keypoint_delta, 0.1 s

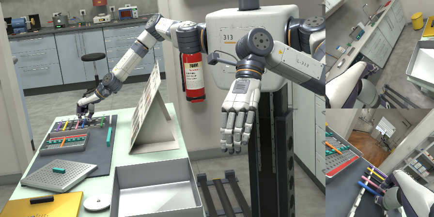R -429 598 1857, -27 96 -1, -96 -27 -5, 0, tips 15 36 124, 16 56 126, 6 44 70, -10 40 62, -21 39 56. L 130 383 940, 0 100 0, 52 0 86, 96, tips 15 12 123, 21 -106 124, 4 -106 125, -13 -107 122, -28 -104 102. Base. Camera 631, -3 30 95, 99 11 0

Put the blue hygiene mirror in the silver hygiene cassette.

R499481496497500499497500499t501508498i501492497m500500497r500500497l501501499 L500500500 B500500500
